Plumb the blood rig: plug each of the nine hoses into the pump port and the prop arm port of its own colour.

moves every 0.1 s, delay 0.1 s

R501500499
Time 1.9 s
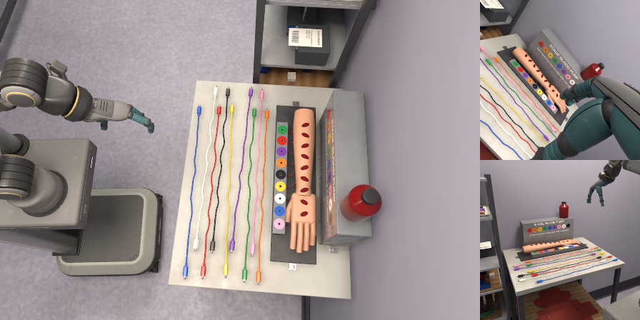C570 R436665331500600500600500502081t513490603i518589604m503590605e339650318

R501497499
R501490500e500491500
R501482500e500482500
R501477500e499475500
R501480499e499478500
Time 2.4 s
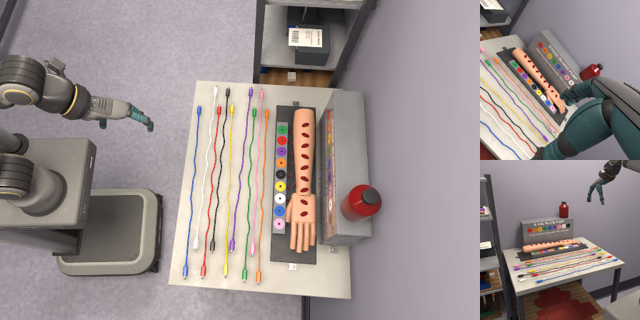C570 R436663331500600500600500502081t513490603i518589604m503590605e339648318

Re499486500
R500495499
hold
hold
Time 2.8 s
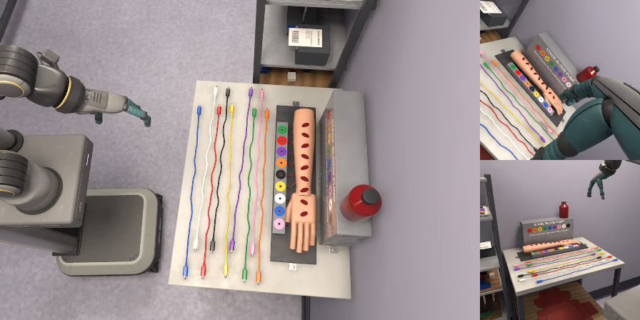C570 R436658331500600500600500502081t513490603i518589604m503590605e339642318

hold
hold
B503500499
B513500496
B528500493
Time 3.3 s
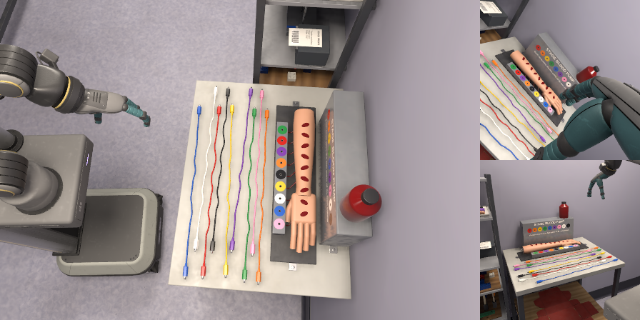C570 R436658331500600500600500502081t513490603i518589604m503590605e339642318

B543500489
B554500486
B562499483
B566499482
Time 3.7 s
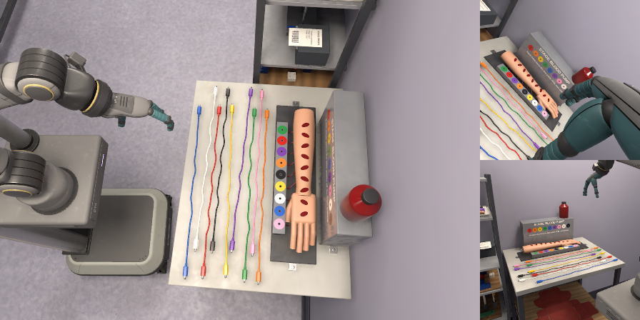C570 R452658329500600500600500499081t513490603i518589604m503590605e354642318

B566499482
B562500484
B553500486
B542500489
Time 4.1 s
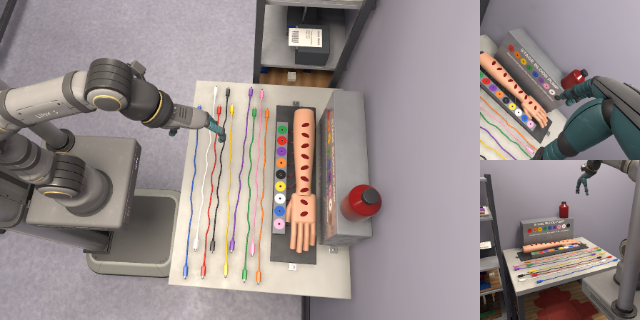C570 R478658323500600500600500494081t513490603i518589604m503590605e380642317

B527500492
B513500496
hold
hold
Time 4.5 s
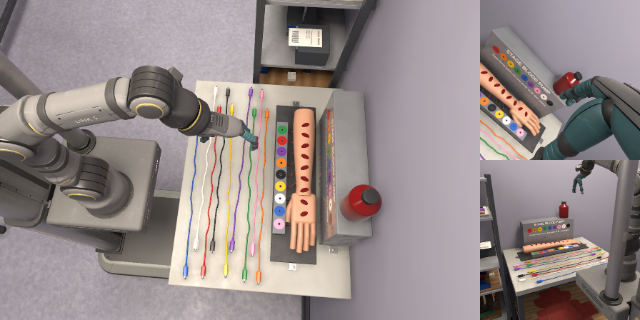C570 R491658319500600500600500492081t513490603i518589604m503590605e392642316

R500499499
hold
hold
hold
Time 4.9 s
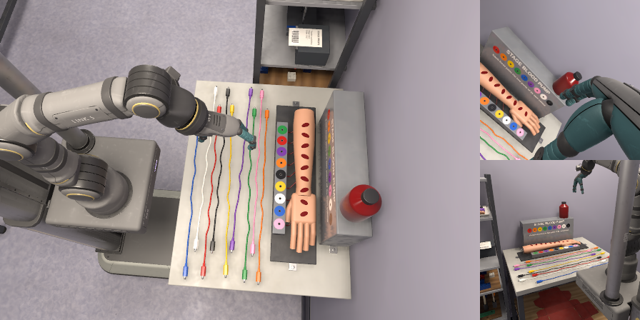C570 R490657319500600500600500492081t513490603i518589604m503590605e392642316

hold
Rm500499500
Ri498500500m500487500
Ri497500500m500460488
Ri496500500m501453471
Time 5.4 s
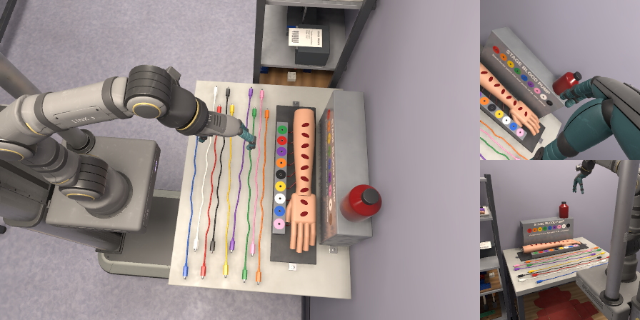C570 R490657319500600500600500492081t513490603i517589604m503582605e392642316

Ri497500500m502464460
Rm502484468
Ri499500500
hold
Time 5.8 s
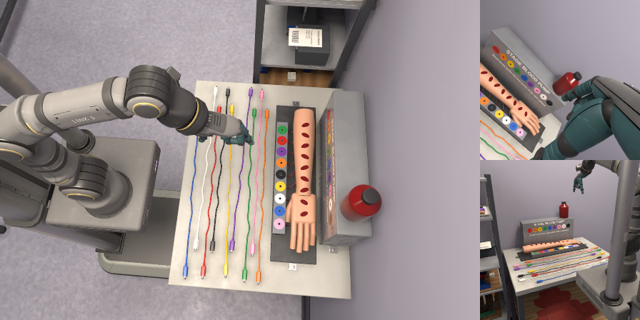C570 R490657319500600500600500492061t513490603i513589604m505537565e392642316

hold
R510510504505501510500t500505501i500495501
R520523510511503520500t500509500i500490499
R535540517517505532500t500512495i500489495
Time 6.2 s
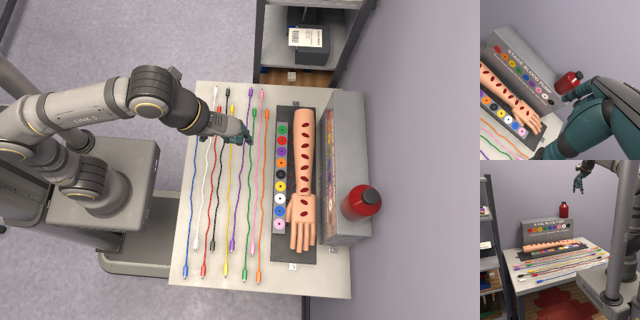C570 R491659320496600502600505491056t513492604i513586605m505537562e393642316

R543552522521507538500t500513488i500488488
R545561525521507539500t500512487i500489488
R543566527518506534500t500511491i500490492
R537570528513502523500t501511496i501490497
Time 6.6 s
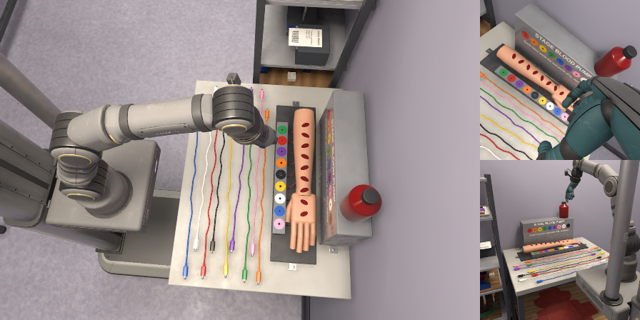C570 R503675328457587525588546490032t513508593i513569593m505537562e421646315

R530571529509498511500t501510498i501490499
R522572530505493497500t501512499i501488500
R515572532502490485500t501508500i501495500
R510569537500489474500i501495500
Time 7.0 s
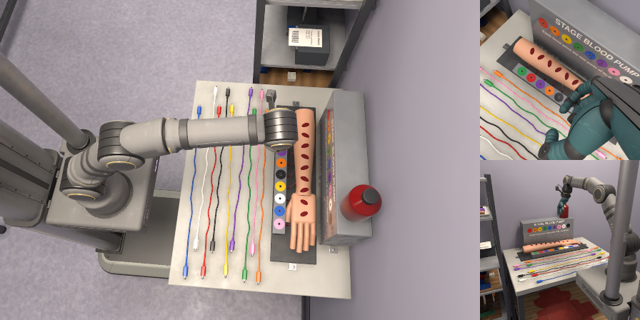C570 R513698338446578532582558498013t514521590i514556592m505537562e439656316

R507564544500489467500t500504500i500497500
R506557552503492464500t499496499i500496499
R506553557506495464500t500506496i502488494m500500498
R505552558508500468500t500501500i500499500m499500500
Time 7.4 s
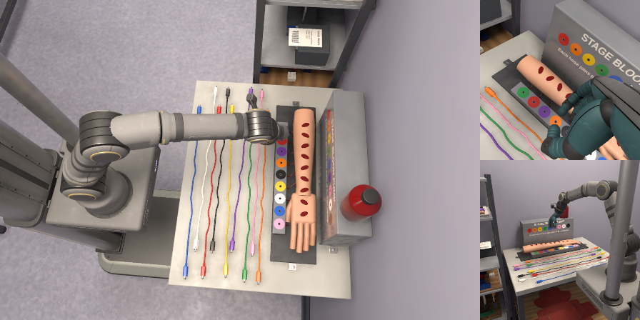C570 R517720353472591529596527509008t514524590i515552591m505537562e431651319

R504555556509504474500m500500501
R502560550509508481500t501501500i500501501m500500501
R501565544510510487500t500500501i499503501
R500565537509512493500
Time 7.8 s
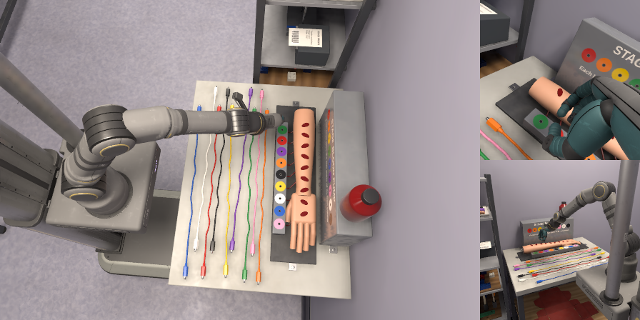C570 R519739372499592538600499506003t515527590i515550591m505537562e433652322

R500562532509512497500
R501553527506509499500
R502542521
R501526513
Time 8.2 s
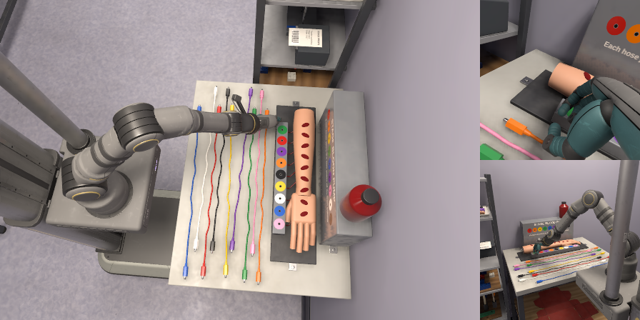C570 R520759383507588546600495493005t514527591i515553592m505537562e444663329

R501512506
hold
hold
R500499499
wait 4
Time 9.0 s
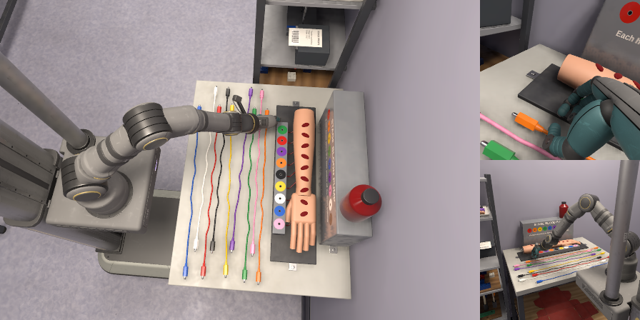C570 R520764385508588546600495493005t514527591i515553592m505537562e447667332

R500498498
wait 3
R500500500
hold
R500504502501501502500
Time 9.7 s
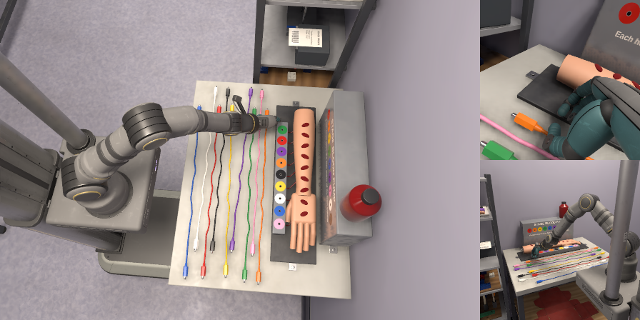C570 R520763385508588546600495493005t514527591i515553592m505537562e447667332

R500512506501501505500
R500518509501501507500
R500519509501500507500
R501516507
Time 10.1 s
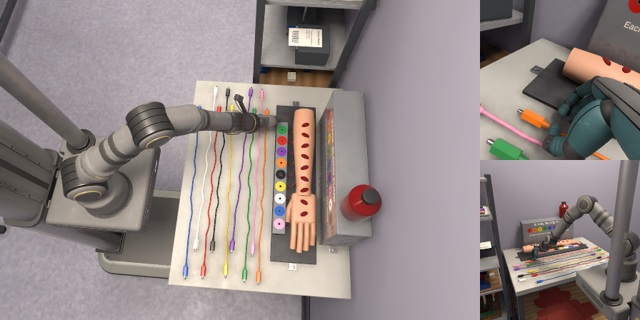C570 R520767388504588547600500492005t514527591i515552591m505537562e448669333

R500513506
R500511504
R500506502500501501500
hold
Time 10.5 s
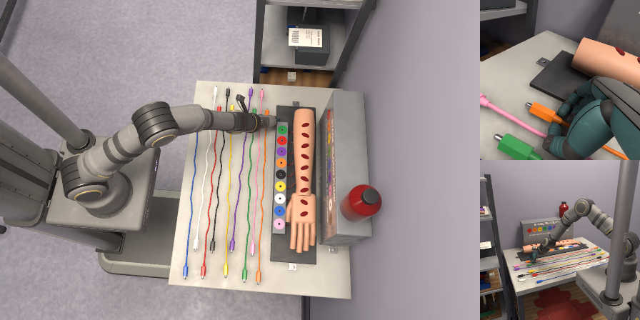C570 R520771390501588547600503492005t514527591i515552591m505536562e450673336

hold
hold
Rt501500500
Rt500503500i500498501
Rt500505500i500496501
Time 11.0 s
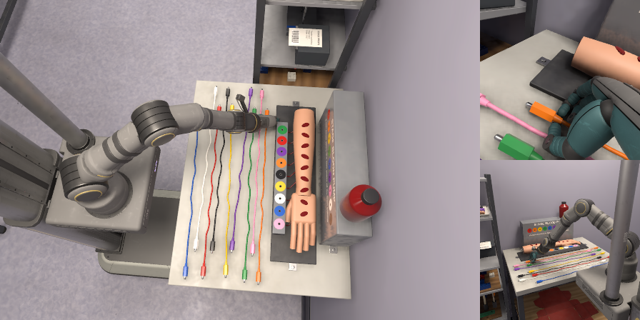C570 R520772390501588547600503491005t515527591i515552591m505536562e449673337

Ri501495500
Rt500504500i501495500
Rt500503500i501495500
Rt500503498i500496498
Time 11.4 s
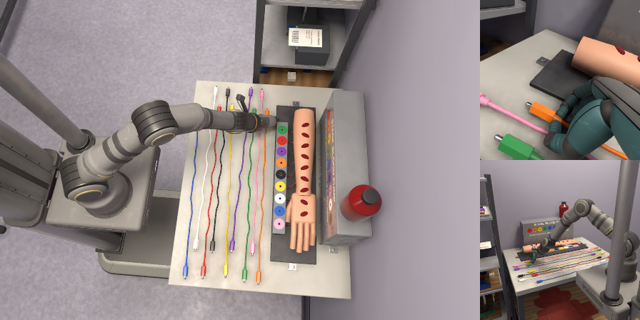C570 R520772390501588547600503491000t515530591i516547592m505536562e449673337

Rt500508495i501492495m500500498
Rt501512493i502489493m500500497
R500499500
R500486500499499499500m500500497
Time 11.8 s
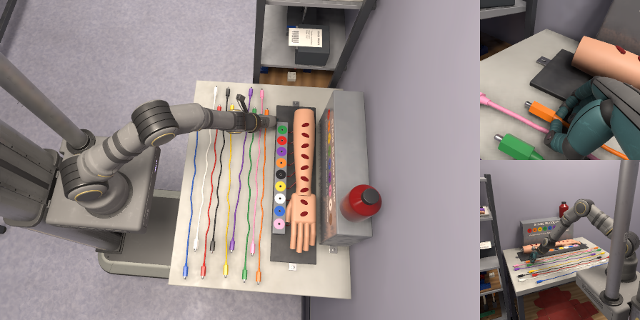C570 R520772390501588547600503491000t515531590i516545591m505536560e449673337

R500470499496499497500
R500453495491495492500t501509496i501492496m500500497
R499443491486490486500t500506498i500495498
R498438483478482479500t500507497i501494497m500500497
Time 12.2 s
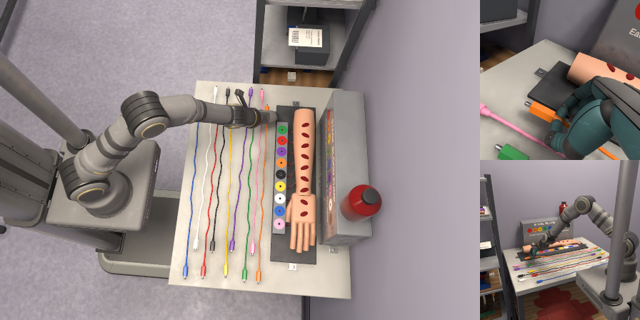C570 R520762389504591542600498494000t515531590i516546591m505537557e445668339

R496437476472476474500t501508496i502492496
R492443470468471470500t501510495i502491495m500500498
R489451467466470469500t501511494i501490494m500501498
R487462463464471469500
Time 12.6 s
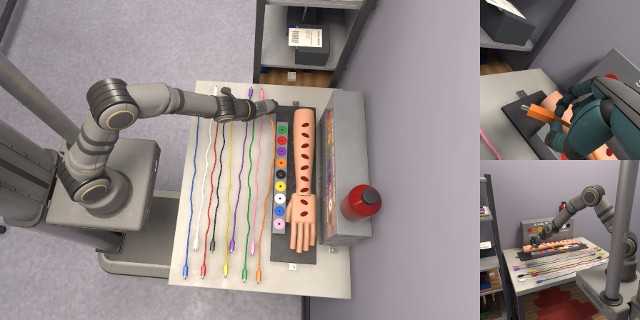C570 R519743381524596516593472526000t514531590i518545592m505537554e431656339

R488470461462473469500t502511494
R492480457460475470500
R498490454458476471500
R505501452458475473500t502509496i499491495
